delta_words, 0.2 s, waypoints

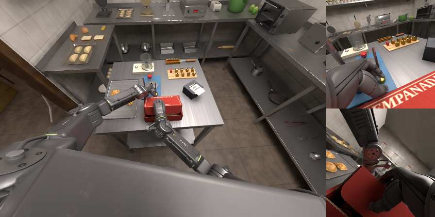R -41 568 367, -10 79 61, -12 -61 78, 53, tips 13 5 104, 18 71 105, 3 71 105, -10 71 102, -23 73 92. L -58 641 532, 50 87 4, 8 0 -100, 19, tips 13 -25 104, 18 -56 106, 3 -56 105, -11 -57 102, -23 -58 92. Base. Head 9 58. Camera 711, 0 85 53, 100 0 0

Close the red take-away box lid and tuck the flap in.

R down 24 near 8 tipaway 0 close 6t500506500i500500500m500501500r500500500l500500500 L near 1 tipaway 0 open 4t499504501r500501500l500500500 B500500501
